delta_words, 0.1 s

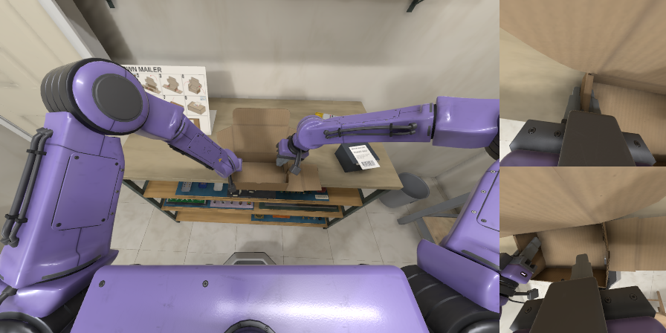R 115 538 368, -27 95 17, 96 27 2, 0. L -75 623 405, 2 86 52, 100 0 -3, 13. Base. Head 0 57. Camera 1495, 0 84 54, 100 0 0

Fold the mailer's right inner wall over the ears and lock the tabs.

R right 7 down 1 tipaway 0 open 40 L left 1 down 7 tipaway 1 close 7 B500500500 E501499
